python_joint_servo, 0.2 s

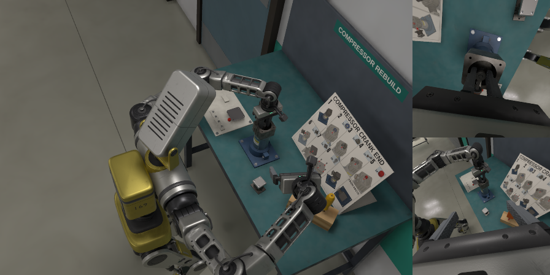R joints 0 120 20 103 -14 65 -54, 394 -228 1252, 28 76 -59, 94 -34 0, 110. L joints 89 24 -81 72 -94 98 -42, 539 129 986, 1 1 -100, -100 -1 -1, 22. Torso joints 403. Base. Camera -154 -715 2343, 26 52 -81, 91 -41 3
right.servo_j([0.003, 2.097, 0.352, 1.803, -0.240, 1.127, -0.944])
right.gripper.move(0.110)
left.servo_j([1.559, 0.417, -1.417, 1.251, -1.640, 1.708, -0.733])
left.gripper.move(0.022)
torso.move(0.403)
base.move(0.000, 0.000, 0.000)

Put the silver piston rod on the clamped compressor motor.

left.servo_j([1.550, 0.419, -1.421, 1.254, -1.645, 1.698, -0.732])
left.gripper.move(0.000)
